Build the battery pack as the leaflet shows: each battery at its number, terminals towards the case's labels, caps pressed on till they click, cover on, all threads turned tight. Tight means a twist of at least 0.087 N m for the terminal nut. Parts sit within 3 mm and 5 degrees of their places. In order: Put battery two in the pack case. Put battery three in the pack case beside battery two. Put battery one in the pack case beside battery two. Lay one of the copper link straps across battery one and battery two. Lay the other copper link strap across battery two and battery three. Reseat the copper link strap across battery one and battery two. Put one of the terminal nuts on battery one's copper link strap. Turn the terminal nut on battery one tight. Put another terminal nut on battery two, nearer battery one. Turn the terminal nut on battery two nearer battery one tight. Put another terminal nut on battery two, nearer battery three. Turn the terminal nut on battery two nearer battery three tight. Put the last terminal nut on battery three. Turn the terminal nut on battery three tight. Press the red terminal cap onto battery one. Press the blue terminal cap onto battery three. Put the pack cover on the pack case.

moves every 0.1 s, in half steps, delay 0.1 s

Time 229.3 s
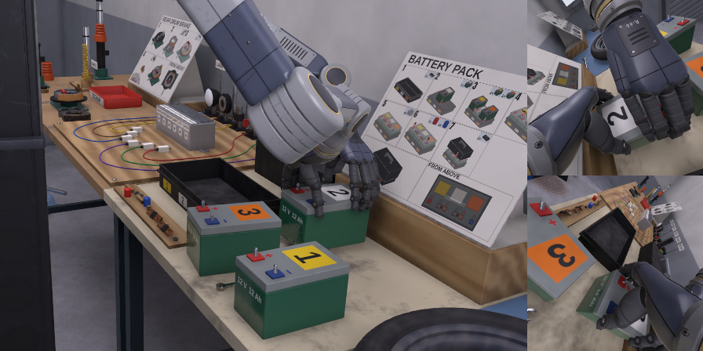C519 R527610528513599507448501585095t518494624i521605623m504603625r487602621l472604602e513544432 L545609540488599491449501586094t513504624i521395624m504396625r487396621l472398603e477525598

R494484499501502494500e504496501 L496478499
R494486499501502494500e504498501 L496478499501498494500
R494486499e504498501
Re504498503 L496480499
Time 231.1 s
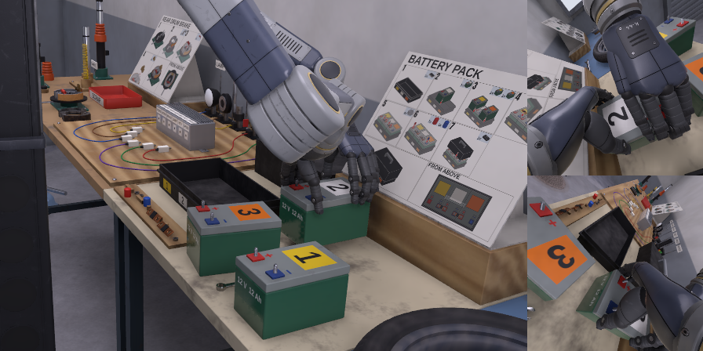C519 R527607528517598507448503585095t519494624i521605623m504603625r487602621l472604602e513543431 L545606540492599492448503586094t513504624i521396624m504396625r487396621l472398603e476523602

R488458500498502500500 L490454500e504480511
R488458500 L490456498e502482511
R488460498 L490456498e502480511
R488462498 L490458498e505480509
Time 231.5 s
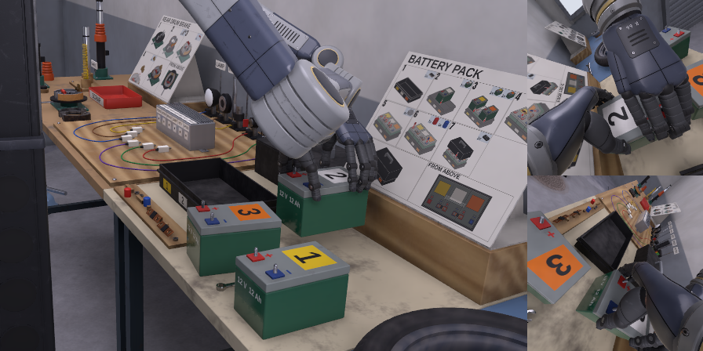C519 R525601528517598506448503586095t519495624i521605623m504603625r487602621l472604602e514541430 L543599540492599491449503586094t513504624i521396624m504396625r487396621l472398603e475519605

R490466498 L490462498500498500500e505480507
R490472500498500500500 L492468501e505484505
R492480499 Le506490501
R494486499 L496482499e506494499
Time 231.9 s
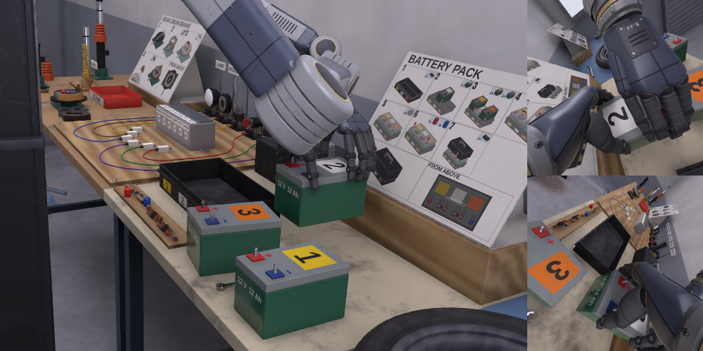C519 R524596528517598506448504585095t519495624i521605623m504603625r487602621l472604602e515540429 L542595540491599491449504586094t513504624i521396624m504396625r487396621l472398603e474516607

Le507494497
Le507494497
R494486499 Le507494497
Le507494497
Le507494497
Le507494497
R491486503 L493482503e504494501
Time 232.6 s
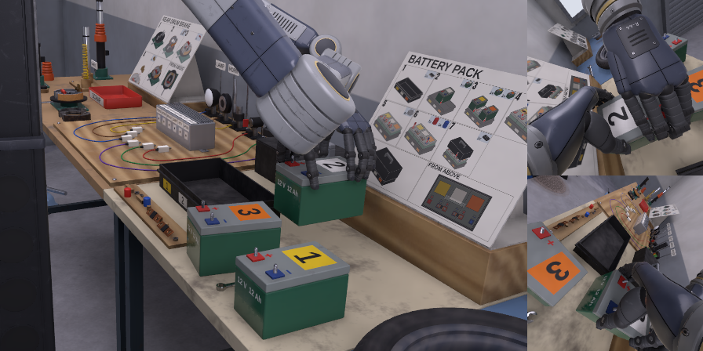C519 R524596528516598506448504585095t519495624i521605623m504603625r487602621l472604602e515540429 L542595540491599490449504586094t513504624i521396624m504396625r487396621l472398603e474516607

R484486510 L486482510e497494508
R477486518 L479482519e487492516
R472486524 L474484524e485492518
R469486527 L471482528e480492521
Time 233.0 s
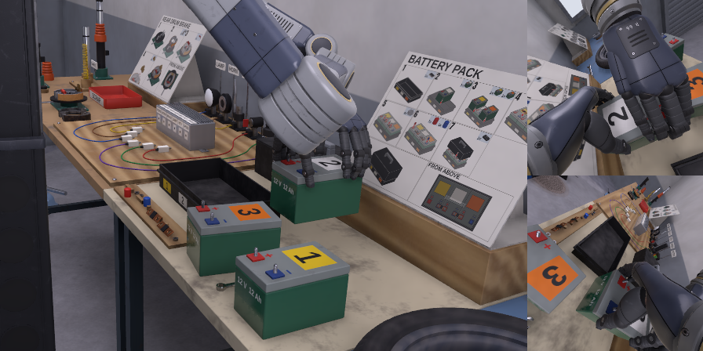C519 R521596531516598506448504585095t519495624i521605623m504603625r487602621l472604602e516540431 L539594543491599490449504586094t513504624i521396624m504396625r487396621l472398603e472516609

R469486527 L471482528e478494521
R469486527 L471482528e478492521
R469488527 L471484528500498500500e479492519
R469488527 L471484528e477492518
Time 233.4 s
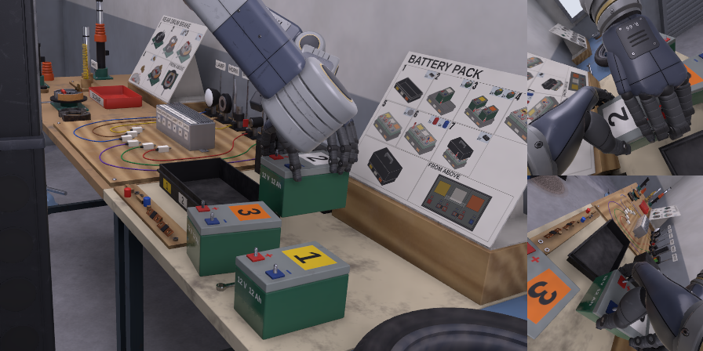C519 R516595538517598505448504585095t519495624i521605623m504603625r487602621l472604602e517542436 L534594549491599490449504586093t513505624i521396624m504396625r487396621l472398603e466516614

R469486525 L471482528e479494517
R468486525 L469482525e477494516
R468486525 L469484525e475494516
R468486525 L468484525e475492516
